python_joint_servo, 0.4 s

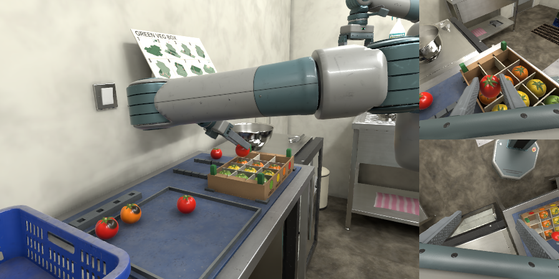R joints 124 49 -93 112 -61 102 -114, 490 -255 380, 0 0 -100, 0 100 0, 128. L joints 83 53 -93 95 -49 51 -66, 633 163 134, 3 -78 -62, -100 -4 0, 47. Torso joints 770. Base. Camera -190 709 405, 87 -43 -24, -45 -89 -5
right.servo_j([2.163, 0.852, -1.625, 1.955, -1.058, 1.782, -1.993])
right.gripper.move(0.128)
left.servo_j([1.447, 0.926, -1.620, 1.649, -0.857, 0.890, -1.147])
left.gripper.move(0.047)
torso.move(0.770)
base.move(0.000, 0.000, 0.000)

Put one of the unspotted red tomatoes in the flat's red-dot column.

right.servo_j([2.167, 0.851, -1.623, 1.954, -1.054, 1.785, -1.992])
left.servo_j([1.445, 0.698, -1.607, 1.510, -0.806, 1.046, -1.285])
left.gripper.move(0.046)
torso.move(0.768)
